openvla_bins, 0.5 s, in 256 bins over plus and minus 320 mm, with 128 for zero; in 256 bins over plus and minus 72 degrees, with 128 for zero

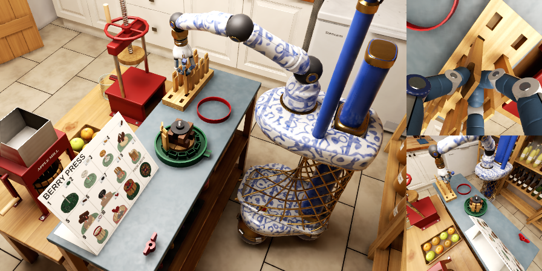R -84 -299 1611, 7 69 72, -93 -22 30, 5, tips 0 -13 146, 6 6 145, -8 6 144. Base. Camera 1164, 1 -67 -74

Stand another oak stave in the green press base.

120 138 95 129 65 58 0 128 128 128 127 128 128 129 128 127 128 128 128
